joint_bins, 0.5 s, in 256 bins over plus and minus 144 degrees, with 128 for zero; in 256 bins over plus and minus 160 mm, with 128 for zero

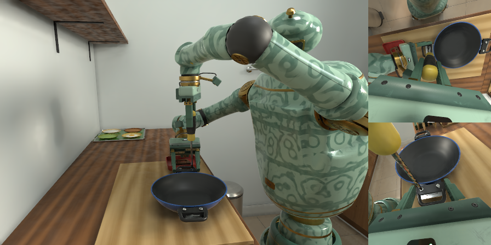R joints 59 54 -61 125 -108 52 -38, 442 -67 71, 14 81 -57, 98 -18 -1, 71. L joints 133 3 -97 90 -90 101 -155, 425 -59 232, -2 -1 -100, 47 88 -2, 29. Torso joints 223. Base. Camera 621 698 384, -22 -96 -19, -97 22 -1

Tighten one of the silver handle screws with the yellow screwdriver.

128 128 128 128 128 128 128 142 129 128 128 127 129 129 137 45 128 128 128 128
